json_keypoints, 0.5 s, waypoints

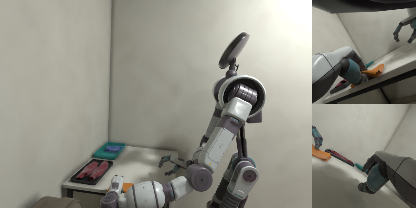R 427 42 63, 69 -20 -70, 67 -20 72, 44, tips 21 26 154, 30 90 155, 6 90 155. L 658 292 33, 19 -76 -62, -16 60 -78, 8, tips 22 -43 153, 30 -71 155, 6 -72 154. Base. Camera 293 1400 704, 16 -98 -14, -98 -17 6
{"right": {"points": [344.2, 65.1, 146.8, 405.7, 47.9, 40.3, 448.3, 35.1, 86.1], "thumb": [20.8, 25.9, 153.6], "index": [30.0, 90.2, 154.8], "middle": [5.9, 90.0, 154.6]}, "left": {"points": [635.0, 383.2, 107.3, 656.1, 300.5, 21.8, 660.6, 283.7, 43.8], "thumb": [21.8, -42.8, 153.5], "index": [29.5, -70.7, 154.7], "middle": [6.0, -71.6, 154.4]}, "base": [0.0, 0.0, 0.000]}

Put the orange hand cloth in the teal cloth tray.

{"right": {"points": [343.9, 65.2, 147.2, 405.2, 48.0, 40.6, 448.0, 35.1, 86.6], "thumb": [21.0, 25.6, 153.6], "index": [30.0, 90.4, 154.8]}, "left": {"points": [635.1, 383.3, 106.8, 656.8, 298.2, 24.5, 660.0, 286.2, 40.1], "thumb": [21.4, -52.3, 153.4], "index": [29.6, -61.2, 154.7], "middle": [6.0, -62.2, 154.7]}}
